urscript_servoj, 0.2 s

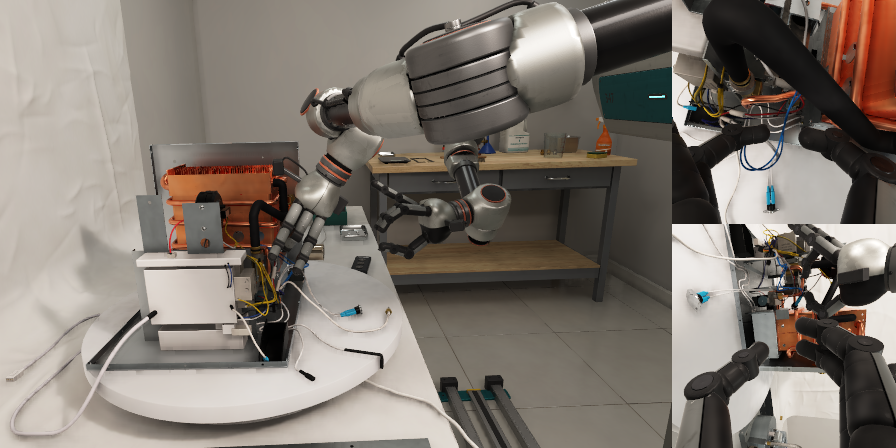R joints 59 33 -125 108 -49 -73 124, 522 -52 226, 90 39 -17, 17 3 98, 25, tips 0 -24 145, 23 19 147, 0 19 147, -23 100 132. L joints 73 15 -85 76 -141 75 -7, 699 54 236, 59 9 -81, 26 -96 8, 24, tips 0 22 129, 23 -102 129, 0 -20 131, -23 -103 129. Torso joints 841. Base. Camera 475 794 475, 16 -95 -26, -99 -16 -3
servoj([1.0236, 0.5716, -2.1772, 1.8819, -0.8520, -1.2770, 2.1728]) # right
rq_move(205) # right
set_thumb([0.000, -0.024, 0.145]) # right
set_index([0.023, 0.019, 0.147]) # right
set_middle([0.000, 0.019, 0.147]) # right
set_ring([-0.023, 0.100, 0.132]) # right
servoj([1.2703, 0.2659, -1.4877, 1.3264, -2.4654, 1.3038, -0.1198]) # left
rq_move(206) # left
set_thumb([0.000, 0.022, 0.129]) # left
set_index([0.023, -0.102, 0.129]) # left
set_middle([0.000, -0.020, 0.131]) # left
set_ring([-0.023, -0.103, 0.129]) # left
set_torso([0.841])
set_base([0.000, 0.000, 0.0000])

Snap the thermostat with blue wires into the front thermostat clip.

rq_move(209) # right
set_thumb([0.000, -0.022, 0.145]) # right
set_index([0.023, 0.020, 0.147]) # right
set_middle([0.000, 0.020, 0.147]) # right
set_ring([-0.023, 0.104, 0.129]) # right
servoj([1.2607, 0.2578, -1.4979, 1.3027, -2.4959, 1.2723, -0.1198]) # left
rq_move(207) # left
set_thumb([0.000, 0.021, 0.129]) # left
set_index([0.023, -0.103, 0.129]) # left
set_base([0.000, 0.000, -0.0001])
